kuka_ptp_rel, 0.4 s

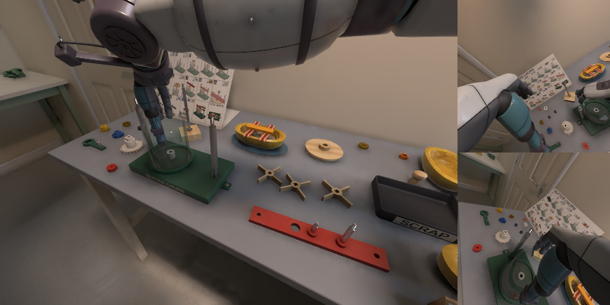R joints 150 -3 -91 101 75 -69 72, 555 380 146, 3 0 -100, 77 64 2, 102, tips 21 -3 154, 30 119 155, 5 120 155. L joints 47 97 39 100 98 -101 14, 522 590 409, 0 0 -100, -100 0 0, 119, tips 21 14 152, 30 -130 154, 6 -130 154. Torso joints 263. Base. Camera 261 39 374, 71 36 -61, 45 -89 0

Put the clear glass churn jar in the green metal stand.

R: PTP_REL {A1 0.00, A2 -0.04, A3 -0.25, A4 0.13, A5 -0.30, A6 0.19, A7 0.26}
R: GRIP(86.9)
R: SET_middle({middle_x 0.3, middle_y -1.0, middle_z 0.1})
L: PTP_REL {A1 -0.01, A2 0.08, A3 0.01, A4 -0.10, A5 0.05, A6 0.03, A7 -0.04}
L: SET_middle({middle_x 0.0, middle_y 4.0, middle_z 0.0})
